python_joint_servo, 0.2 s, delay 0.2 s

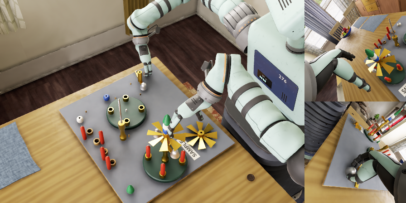R joints -21 80 20 107 138 -77 -53, 344 -436 33, 0 1 -100, 34 94 0, 24, tips 13 20 104, 20 58 105, 6 56 105. L joints 117 48 -70 117 115 -116 134, 467 15 273, 0 0 -100, -100 0 0, 81, tips 13 10 103, 18 -89 104, 3 -90 105. Torso joints 162. Camera 827 470 1049, -32 -56 -76, -87 49 0
right.servo_j([-0.374, 1.391, 0.355, 1.870, 2.410, -1.340, -0.924])
right.gripper.move(0.024)
right.move_thumb(0.013, 0.020, 0.104)
right.move_index(0.020, 0.058, 0.105)
right.move_middle(0.006, 0.056, 0.105)
left.servo_j([2.042, 0.833, -1.218, 2.050, 1.999, -2.033, 2.332])
left.gripper.move(0.081)
left.move_thumb(0.013, 0.010, 0.103)
left.move_index(0.018, -0.089, 0.104)
left.move_middle(0.003, -0.090, 0.105)
torso.move(0.162)

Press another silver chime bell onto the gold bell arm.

right.servo_j([-0.373, 1.387, 0.350, 1.870, 2.404, -1.336, -0.928])
right.gripper.move(0.022)
right.move_thumb(0.013, 0.018, 0.104)
right.move_index(0.020, 0.050, 0.105)
right.move_middle(0.005, 0.056, 0.105)
left.servo_j([2.042, 0.832, -1.218, 2.049, 1.999, -2.033, 2.331])
